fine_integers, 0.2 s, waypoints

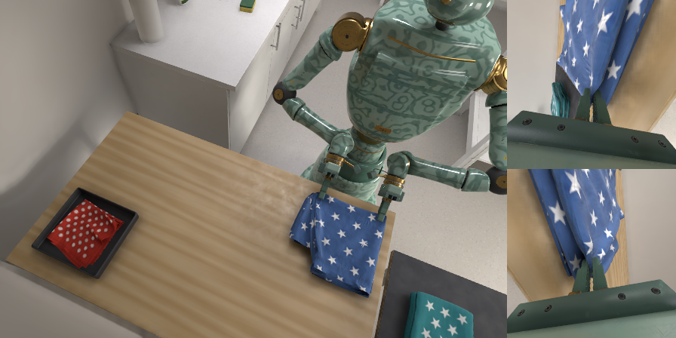R 451 -131 56, 87 0 -50, 50 0 87, 7. L 451 86 54, 86 0 -50, -50 1 -86, 7. Base. Camera 1024 -223 1090, -48 -15 -86, -37 93 5
45141,-13076,5628,15840,15808,9129,654,45097,8618,5356,-15772,15940,-9057,685,0,0,0

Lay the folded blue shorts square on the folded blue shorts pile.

44719,-13117,5416,15854,15799,9133,594,44702,8612,5249,-15771,15945,-9050,544,-4,9,-1
